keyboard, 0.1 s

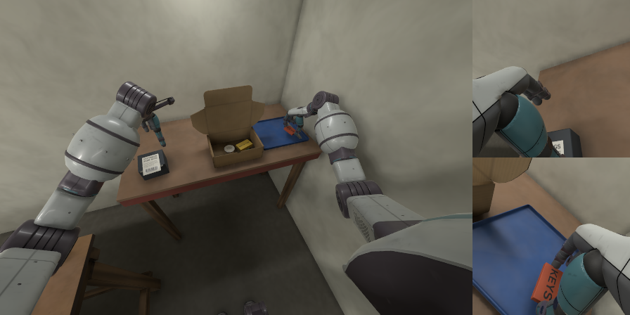R 328 598 764, 1 100 0, -53 0 85, 40, tips 21 18 153, 22 102 155, 9 54 84. L -362 470 556, 0 100 0, 67 0 -75, 119, tips 21 14 152, 30 -130 154, 6 -130 154. Base. Camera 663, 0 75 67, 100 0 0

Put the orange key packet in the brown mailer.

R> a2 r2 s1 x15 middle 0 0 -1
